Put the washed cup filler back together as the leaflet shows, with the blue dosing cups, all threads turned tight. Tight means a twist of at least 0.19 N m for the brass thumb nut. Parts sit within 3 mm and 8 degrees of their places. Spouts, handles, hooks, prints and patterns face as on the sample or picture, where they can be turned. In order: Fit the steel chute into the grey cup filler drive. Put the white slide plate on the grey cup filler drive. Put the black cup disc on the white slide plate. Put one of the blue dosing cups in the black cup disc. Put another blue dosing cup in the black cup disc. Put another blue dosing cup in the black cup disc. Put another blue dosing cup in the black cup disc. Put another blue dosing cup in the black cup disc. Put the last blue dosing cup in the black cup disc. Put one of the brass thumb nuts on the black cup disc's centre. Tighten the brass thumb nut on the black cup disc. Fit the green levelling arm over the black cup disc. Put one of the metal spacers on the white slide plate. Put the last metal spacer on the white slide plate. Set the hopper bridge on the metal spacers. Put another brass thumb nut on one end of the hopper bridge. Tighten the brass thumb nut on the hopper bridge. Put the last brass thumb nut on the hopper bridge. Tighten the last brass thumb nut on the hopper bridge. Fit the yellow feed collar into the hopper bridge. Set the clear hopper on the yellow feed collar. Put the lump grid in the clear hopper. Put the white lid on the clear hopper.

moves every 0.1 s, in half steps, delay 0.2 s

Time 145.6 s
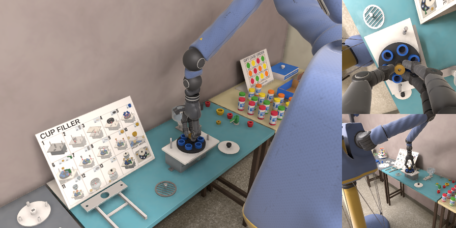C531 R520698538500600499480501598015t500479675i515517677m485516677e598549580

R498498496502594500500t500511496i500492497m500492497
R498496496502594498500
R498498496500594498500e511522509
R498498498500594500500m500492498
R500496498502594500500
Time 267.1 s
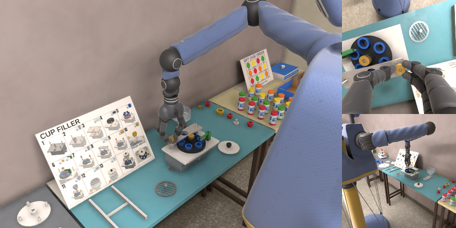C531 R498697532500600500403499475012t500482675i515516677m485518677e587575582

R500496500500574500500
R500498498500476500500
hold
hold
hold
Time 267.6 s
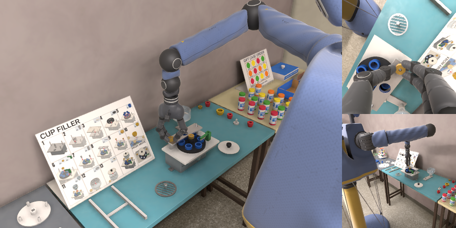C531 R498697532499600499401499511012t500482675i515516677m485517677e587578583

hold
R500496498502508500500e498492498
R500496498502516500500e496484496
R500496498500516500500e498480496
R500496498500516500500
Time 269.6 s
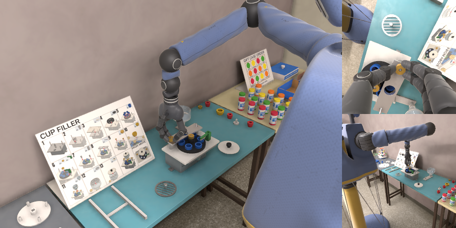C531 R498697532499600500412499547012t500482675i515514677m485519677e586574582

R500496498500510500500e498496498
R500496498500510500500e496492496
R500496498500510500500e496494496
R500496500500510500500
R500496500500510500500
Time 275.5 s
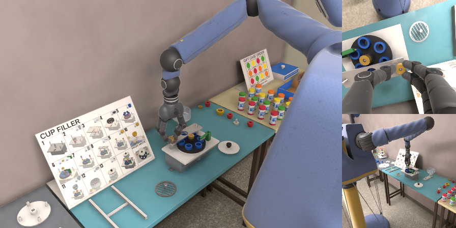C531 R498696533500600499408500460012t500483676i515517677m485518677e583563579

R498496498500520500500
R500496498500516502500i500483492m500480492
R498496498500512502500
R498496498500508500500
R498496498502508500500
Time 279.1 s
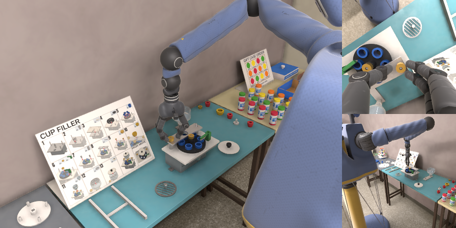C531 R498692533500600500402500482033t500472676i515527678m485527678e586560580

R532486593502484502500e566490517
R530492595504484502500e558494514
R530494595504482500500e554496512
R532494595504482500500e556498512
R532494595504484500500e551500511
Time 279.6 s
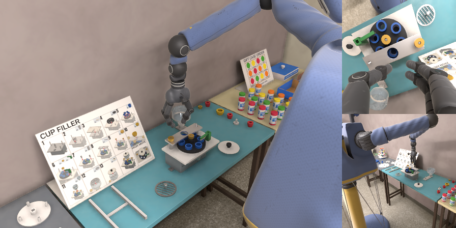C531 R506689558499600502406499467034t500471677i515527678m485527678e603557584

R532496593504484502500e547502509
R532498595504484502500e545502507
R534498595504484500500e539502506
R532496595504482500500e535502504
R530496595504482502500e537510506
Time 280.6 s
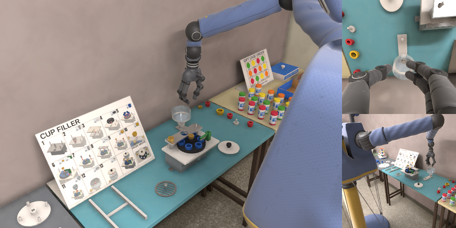C531 R524688613496600506421501438034t500471677i515527678m485527678e627560588

R530496593504482500500e515534506
R532502595506484499500e507528505
R532510595506484501500e496516502
R530518591504482502500e494534505
R529532583504482502500e491558509
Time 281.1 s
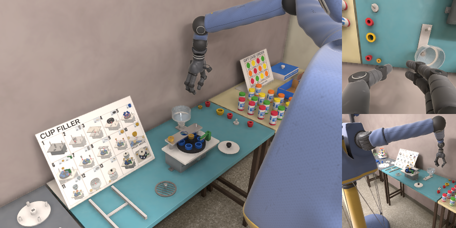C531 R533689640494600508432502426034t500471677i515527678m485527678e631565589

R529550579506484501500e483554508
R523566566506484501500
R517578550506484501500
R512584533506484501500e474572503
R508586519504484502500e482578504
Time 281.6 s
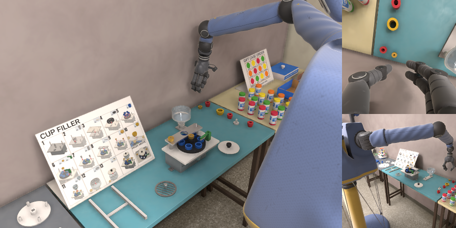C531 R540703662492599509446503416034t500471677i515527678m485527678e627578590

R505572508504488502500
R502548502504492502500
R499530494
R497506494502498500500
hold
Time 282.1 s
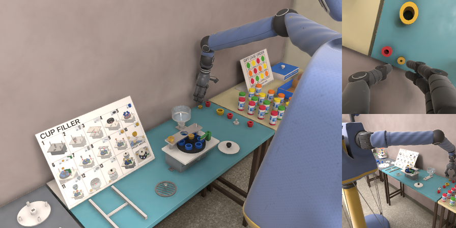C531 R542722667490599510456505411034t500471677i515527678m485527678e625590591

R500496496
hold
hold
R500496498
hold
hold
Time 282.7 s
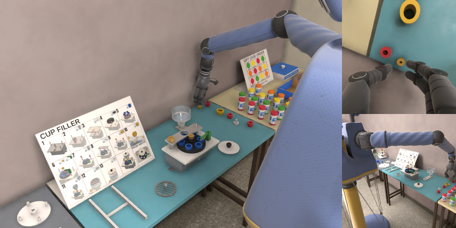C531 R542723667490599511456505410034t500471677i515527678m485527678e625590591

R500498498t500501500i500499500
R500512496500500502500t500503499m500499500
R499528494t500507498i500495499m500495499
R502532496t500503500i500498500m500498500
R500528498t500506499i500495499m500495499
R500522496t500497501i500501501m500501501
R500516496
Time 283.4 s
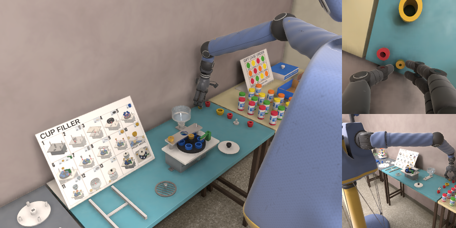C531 R542729667490599511456505410026t500476676i515524678m485525678e623595590

hold
R502500498
R502500498t500504500i500496500m500495500
Rm500494500
Rt500505500i500495500
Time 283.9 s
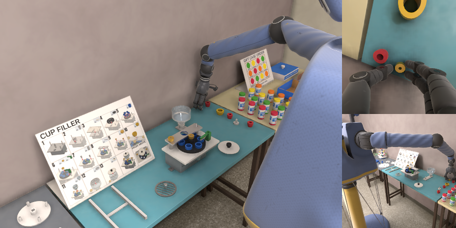C531 R542733667489599511456505410029t500474676i515524678m485525678e623597590

Rt500505500i500496500m500494499
Ri500501500m500494499
Rt500499500m500495500
Rt500503499i500498500m500499500
Rt500510496i500492498m500495497
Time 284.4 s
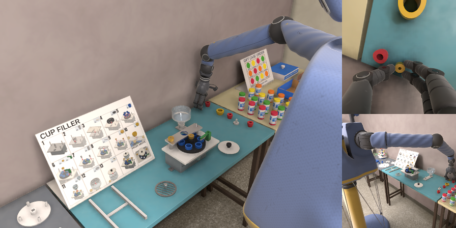C531 R542733667489599510456505410018t500479677i515521678m485517678e623597590

Rt500517494i500488497m500490496
Rt500518493i500487496m500488495
Ri500487496
Rm500487495
hold
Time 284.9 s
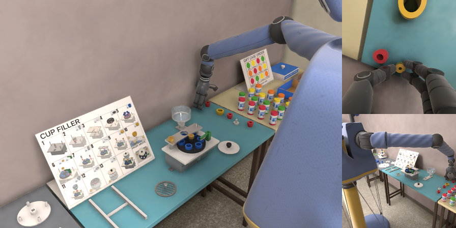C531 R542733667489599511456505410014t500482676i515520677m485516677e623597590

hold
R502478496
R502454496
R501428494500496502500
R499412488500490500500e510454503
R500410482500480498500e506448499
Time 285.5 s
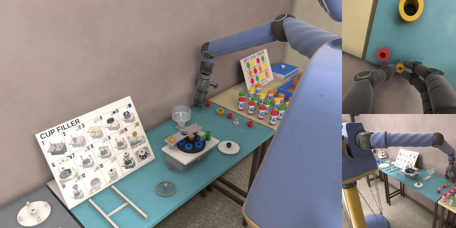C531 R542725667489599511457505410014t500482676i515520678m485516677e627592591

R495416476500468500500e512450499
R497422470500464500500
R496424462498464498500
R495434450498462498500e520478498
R490440443500462500500e524490499
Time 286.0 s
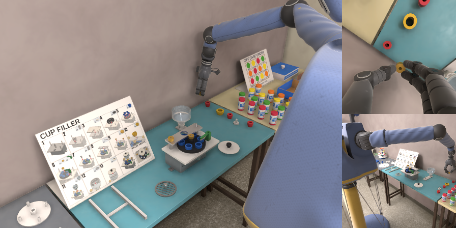C531 R541703660487599508484506401014t500482676i515520678m485516677e634576590

R491450435500464500500e522484498
R490458427498464498500
R489472421498462498500
R487478421498462500500
R489488417498464500500
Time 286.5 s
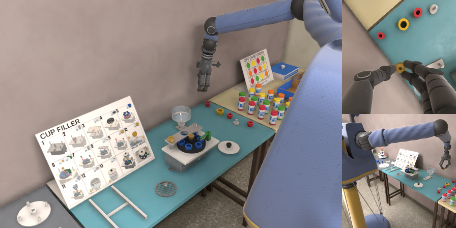C531 R538691642485599503519506402014t500482676i515520678m485516677e643569589

R487492417500464498500
R487496417500462498500e496488498
R487496417498462500500t500515494i500486495
R489496419498464500500
R489496419498464500500
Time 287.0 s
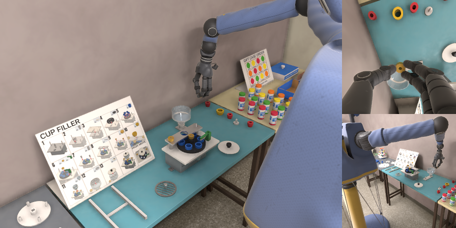C531 R535689620485599498552506415014t500482676i515519678m485516677e645566588

R487496417498462498500
R487496417500462498500e484490500
R487498415500462500500e484490500
R487496417498464500500e484492500
R487496419498464500500e480494500
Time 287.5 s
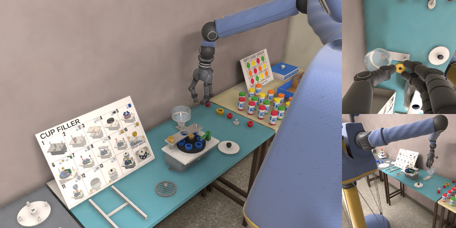C531 R532689598488599494579506439013t500482676i515519678m485516677e643563588

R489496419498464500500e474494499
R489496417500464498500
R487498417500464498500
R487496419498464500500
R488496423498464500500
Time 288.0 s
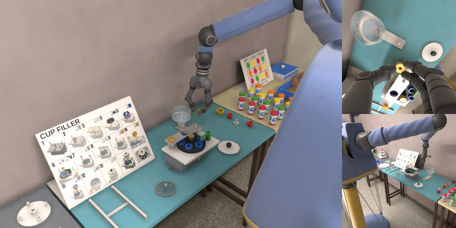C531 R529689575491599490595505469013t500482676i515519678m485516677e636560588

R491498435500470500500
R493498452500480500500
R497496474498490500500
hold
hold
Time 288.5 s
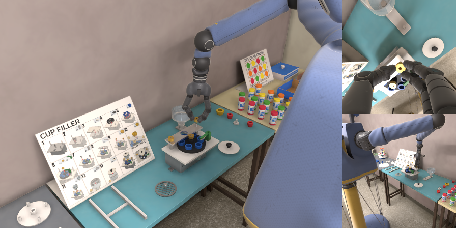C531 R527689561494599488600505492013t500482676i515519678m485516677e630558587

R500498498
Re496496498
hold
R498498496
R496500496502500500500
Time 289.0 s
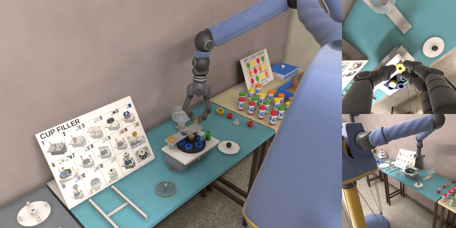C531 R527689561494599488600505492013t500482676i515519678m485516677e629557587

R496504498
R498506498502500498500
R500508496504500498500
R500506496
R502506496
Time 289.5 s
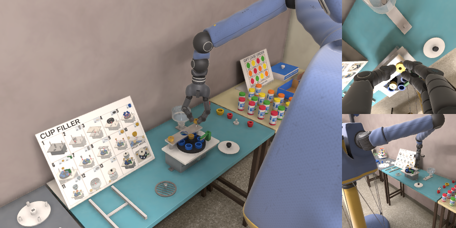C531 R526691561495599489600504492013t500482676i515519678m485516677e627558587

R502506498
R500496498
hold
hold
R500496496
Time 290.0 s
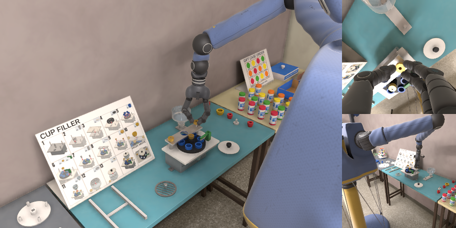C531 R526692561495599490600504492013t500482676i515519678m485516677e626558587

hold
hold
hold
R502496496
R504498496502500502500
R504502498
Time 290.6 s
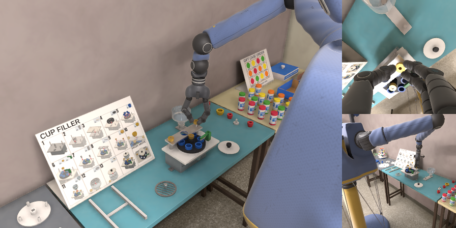C531 R526692561495599490600504492013t500482676i515519678m485516677e627558587

R502506498500500502500
R500508498
R500508496
R500508496
R500506496
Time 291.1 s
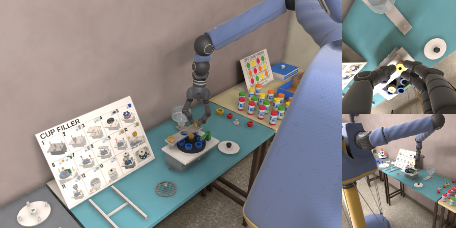C531 R527694561493599490600506492013t500482676i515519677m485516677e628560588

R500496496
hold
hold
hold
hold
hold
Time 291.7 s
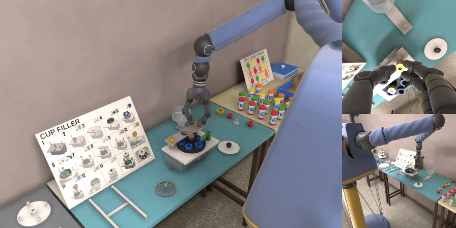C531 R526694561493599490600506492016t500480677i515520678m485517678e627560588

Rt500512495i500489496m500491497
Rt500505499i500496499m500496499
Rt500499500i500501500m500501500
Rt500498500i500502500m500502500
Rt500497500i500503500m500503500
Rt500496500i500504500m500504500
Rt500495500i500506500m500507500
Ri500506500
Ri500502500
Rt500499500i500499500
hold
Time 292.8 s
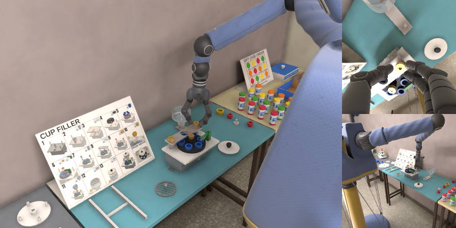C531 R526695561493599490600506492029t500474677i515526678m485525678e627560588

hold
R502492498504500498500
R502486498508500495500
R500484498513500493500
R500486498515500490500
R500490498509502493500
hold
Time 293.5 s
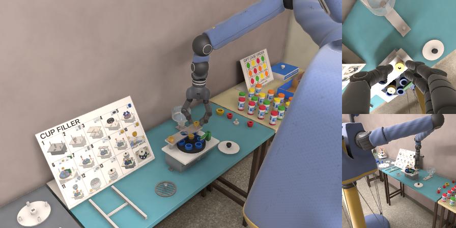C531 R527692561497600497600503493029t500474677i515525678m485525678e621556586

R502498498502500498500
hold
hold
R497504494
R495512492
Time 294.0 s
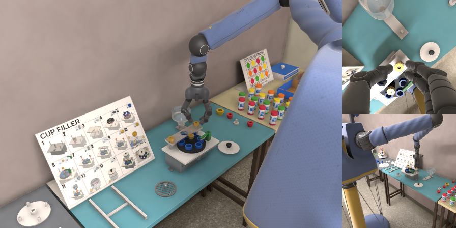C531 R527692561500600500600500492029t500474677i515525678m485525678e619556586

R497516494
R500514496
R500506498
R500500498
hold
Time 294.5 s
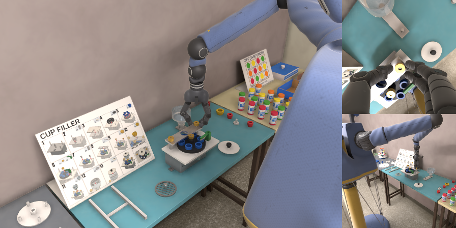C531 R526696561500600500600500492029t500474677i515525678m485525678e618558586

hold
R500496496500458500500e498492498
R499496494500418500500
R499496494500404500500e493482495
R502498496500404500500t500501500
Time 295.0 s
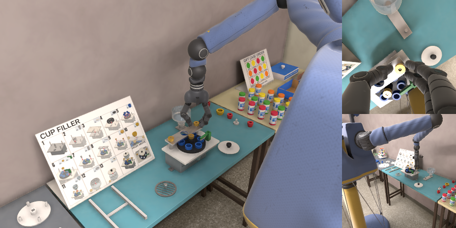C531 R526696561500600500597500522029t500474677i515525678m485525678e617556586

R502498496500402500500t500505500i500496500m500496500e493480495
R502496496500404500500
R502496496500404500500t500505500i500496500m500496500
R502498496498402500500t500505500i500496500m500496500e493482493
R502496498500414500500t500505500i500496500m500501500
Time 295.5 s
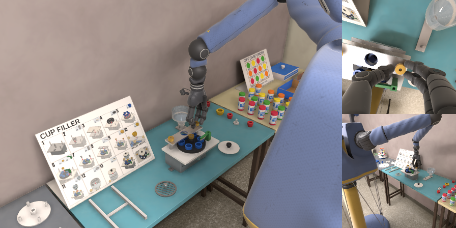C531 R527696560500600500541500591021t500479677i515522678m485522678e614550584

R502496498500452500500t500499500i500496500
Ri500496500
Rt500506498i500498499m500497499
Rt500513496i500494498m500492498
R500496496500512500500t500511497i500496498m500493499
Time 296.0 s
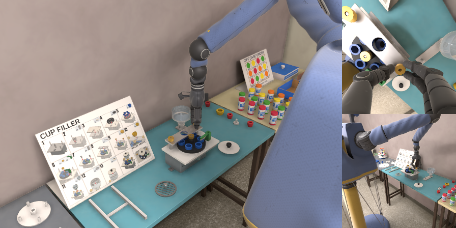C531 R527696560500600500503500600018t500479677i515518678m485522678e614547583

R498496496502548500500i500494498m500495499
R498498498502580500500t500510496i500493497m500495498e505522508
R500498498500592500500t500510496i500492497m500494498
R500498498500596500500t500512496i500491497m500493498
R500498498500594500500t500512495m500492497e511526509
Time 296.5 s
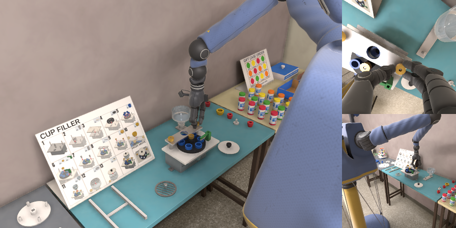C531 R527696560500600500551500586014t500482677i515518678m485519677e615551584

R500498498500594500500
R500496498500594500500e511522507
R502496498502594500500m500493498
R502498498502596500500
R502498498500596500500e511524507
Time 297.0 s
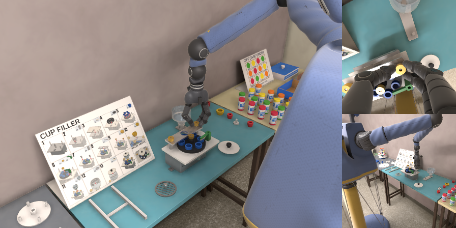C531 R526696561500600500599500513014t500482677i515518678m485519677e617557586

R502496496500594500500
R502498496500594500500
R502498496500594500500e509522505
R502496496500592500500
R501498494500594500500
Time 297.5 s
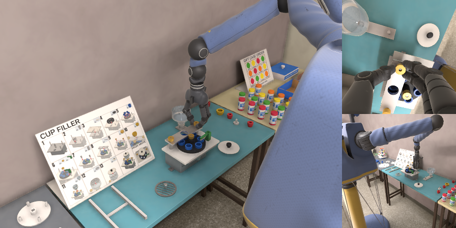C531 R526696562500600500571500430014t500482677i515518678m485518677e620562588

R501498494500596500500e504522504
R501498494500594500500
R501498494500594500500
R501498494500594500500e506520503
R501498494500594500500
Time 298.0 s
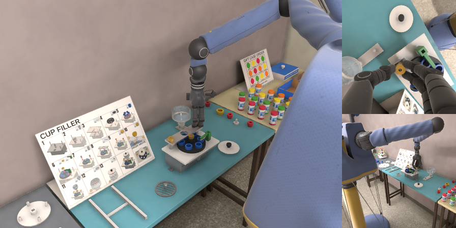C531 R527696562500600500489500401014t500481677i515517677m485518677e623568589

R499498492500594500500
R499498492500594500500e502520502
R499498492500594500500i500493498e504514502
R499498492500594500500e504516502
R499498494500594500500
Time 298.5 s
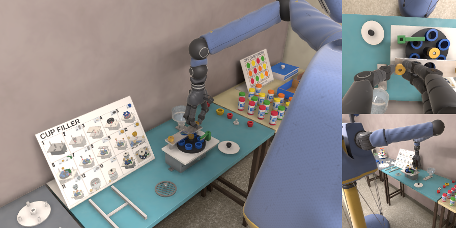C531 R528696561500600500415500447014t500481677i515517677m485518677e624572589

R499498494500594500500
R499498492502594500500e504522504
R497498492502594500500t500512496m500494498e500514502
R497498494500596500500t500506498i500497499m500497499e504512502
R497496494500596500500t500499500i500500499m500499500
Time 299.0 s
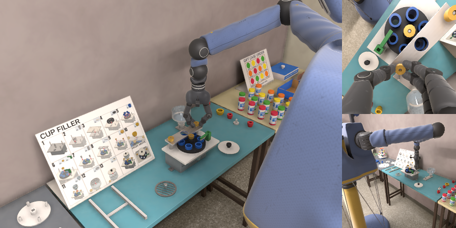C531 R528696561500600500406500533014t500481677i515517678m485518677e625576590

R497496494500574500500t500498500i500502500m500501500
R498496496500538500500t500497500i500503500m500503500
Rt500497500i500504500m500504500
Rt500493500i500507500m500507500
hold
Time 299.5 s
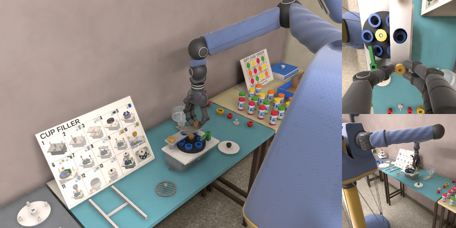C531 R527696560500600500436500577021t500478677i515521678m485521678e625579590

Rm500503500
hold
R502498498e502494500
R502498500e504484500
R502496500500480500500e496470496
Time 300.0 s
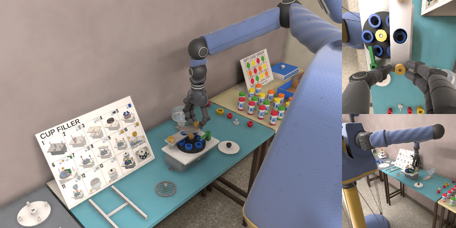C531 R527696560500600500435500576032t500472677i515526678m485526678e625578590

R502496500500446500500
R500496500500424500500e498480498
R502498498500414500500
R500496498500410500500e498486498
R500498500500408500500
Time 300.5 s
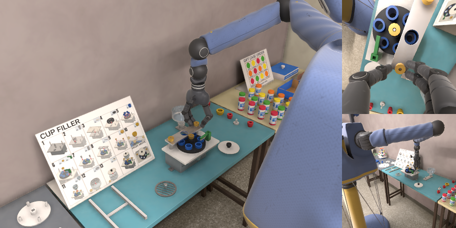C531 R528696561500600500406500534032t500472677i515526678m485526678e624571589

R500496500500406500500e500484498
R500496498500406500500
R500496498500406500500
R498498500500408500500
R498498500500412500500
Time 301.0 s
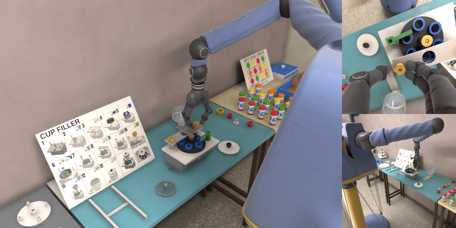C531 R528696561500600500414500448032t500472677i515526678m485526678e623567589

R500498498500412500500
R500496496500410500500
R498496496500408500500e492490497
R498496498500406500500
R498496498500406500500e494486497
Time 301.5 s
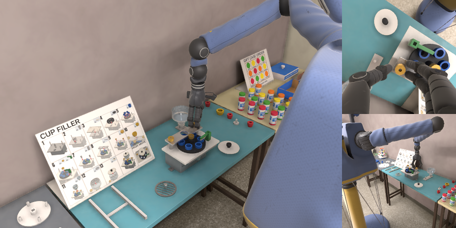C531 R527696562500600500483500401032t500472677i515526678m485526678e622565588

R498498496500406500500
R498498496500408500500e489482495
R500498496500406500500
R497494494500406500500
R499496494500406500500e489486495
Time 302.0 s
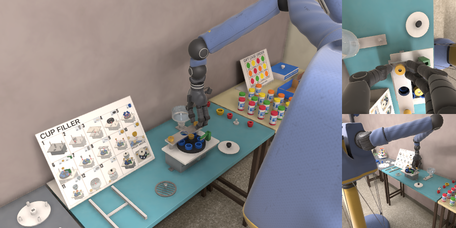C531 R527696562500600500566500425032t500472677i515526678m485526678e619559587

R498496496500406500500
R500498496500406500500e491480495
R502498496500406500500
R500496496500402500500e493482495
R500496496500402500500
